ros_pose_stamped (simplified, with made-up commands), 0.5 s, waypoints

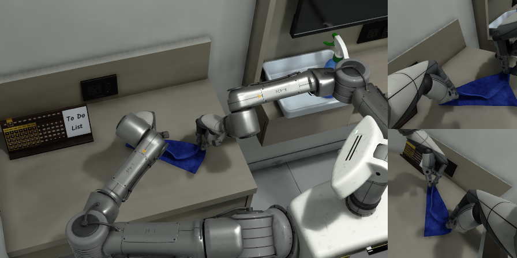R 548 192 89, -2 18 -98, 95 30 3, 0, tips 17 41 135, 18 56 136, 7 49 68, -11 46 60. L 609 332 92, -3 -17 -99, -95 30 -2, 0, tips 17 -42 135, 18 -56 136, 7 -49 68, -11 -46 60. Camera -442 616 1613, 55 -22 -80, -31 -95 5
right_pose: {position: {x: 0.5481, y: 0.1916, z: 0.0892}, orientation: {x: -0.588, y: -0.804, z: -0.066, w: 0.062}}
right_gripper: {position: 0.0000}
right_thumb: {thumb_x: 0.0169, thumb_y: 0.0411, thumb_z: 0.1354}
right_index: {index_x: 0.0179, index_y: 0.0563, index_z: 0.1359}
right_middle: {middle_x: 0.0068, middle_y: 0.0489, middle_z: 0.0677}
right_ring: {ring_x: -0.0109, ring_y: 0.0463, ring_z: 0.0604}
left_pose: {position: {x: 0.6092, y: 0.3316, z: 0.0922}, orientation: {x: 0.587, y: -0.805, z: 0.059, w: 0.063}}
left_gripper: {position: 0.0000}
left_thumb: {thumb_x: 0.0170, thumb_y: -0.0417, thumb_z: 0.1354}
left_index: {index_x: 0.0181, index_y: -0.0560, index_z: 0.1358}
left_middle: {middle_x: 0.0070, middle_y: -0.0487, middle_z: 0.0679}
left_ring: {ring_x: -0.0109, ring_y: -0.0462, ring_z: 0.0604}

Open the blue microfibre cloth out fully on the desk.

right_pose: {position: {x: 0.5254, y: 0.1335, z: 0.2159}, orientation: {x: -0.657, y: -0.747, z: -0.048, w: 0.093}}
right_gripper: {position: 0.0001}
right_thumb: {thumb_x: 0.0222, thumb_y: 0.0804, thumb_z: 0.1156}
right_index: {index_x: 0.0258, index_y: 0.0195, index_z: 0.1150}
right_middle: {middle_x: 0.0068, middle_y: 0.0490, middle_z: 0.0676}
left_pose: {position: {x: 0.5452, y: 0.3392, z: 0.2162}, orientation: {x: 0.655, y: -0.748, z: 0.047, w: 0.096}}
left_thumb: {thumb_x: 0.0220, thumb_y: -0.0807, thumb_z: 0.1154}
left_index: {index_x: 0.0251, index_y: -0.0196, index_z: 0.1150}
left_middle: {middle_x: 0.0070, middle_y: -0.0488, middle_z: 0.0679}
left_ring: {ring_x: -0.0109, ring_y: -0.0463, ring_z: 0.0604}
